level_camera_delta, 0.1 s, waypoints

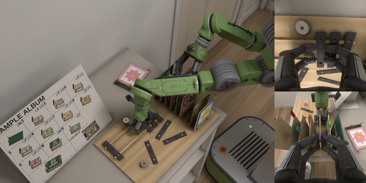R 180 1088 889, -48 71 -51, -72 1 70, 5, tips 19 -10 147, 18 11 147, -18 11 147, -18 -11 146. L 9 1223 728, 0 100 0, 70 0 72, 19, tips 18 17 130, 18 -18 131, -18 -18 130, -18 18 130. Base. Camera 1236, -1 80 59, 100 1 0

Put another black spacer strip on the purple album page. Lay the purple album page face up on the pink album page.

R500500499500500500496t500505500i500495500m500495500r500503500 L500502500499500499482t500496500i500504500m500504500r500496501 B500500500
